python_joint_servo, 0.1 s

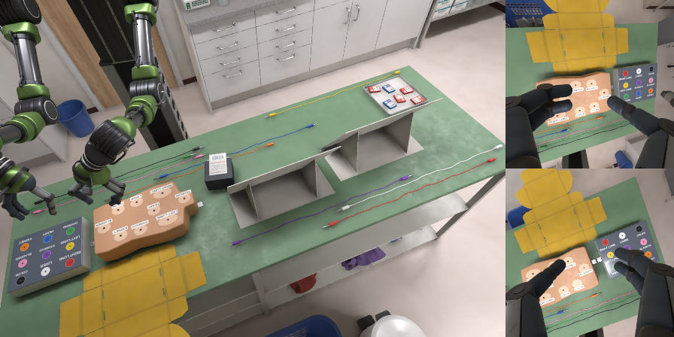R joints -4 47 76 37 -97 103, 772 -114 368, 34 -3 -94, -5 -100 2, 71, tips 0 -44 145, 12 44 146, -12 44 146. L joints -3 50 68 51 -94 105, 771 77 363, 25 -20 -95, 1 -98 21, 45, tips 0 32 130, 12 -30 130, -12 -30 130. Torso joints 759. Base. Camera 1253 538 1078, -59 -1 -81, 12 99 -9
right.servo_j([-0.070, 0.828, 1.327, 0.641, -1.689, 1.798])
right.gripper.move(0.071)
right.move_thumb(0.000, -0.044, 0.145)
right.move_index(0.012, 0.044, 0.146)
right.move_middle(-0.012, 0.044, 0.146)
left.servo_j([-0.049, 0.866, 1.189, 0.882, -1.637, 1.826])
left.gripper.move(0.045)
left.move_thumb(0.000, 0.032, 0.130)
left.move_index(0.012, -0.030, 0.130)
left.move_middle(-0.012, -0.030, 0.130)
torso.move(0.759)
base.move(0.000, 0.000, 0.000)

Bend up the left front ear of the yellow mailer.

right.servo_j([-0.065, 0.835, 1.304, 0.645, -1.681, 1.787])
left.servo_j([-0.054, 0.877, 1.161, 0.877, -1.626, 1.817])
left.move_thumb(0.000, 0.031, 0.130)
base.move(0.012, -0.018, 0.038)
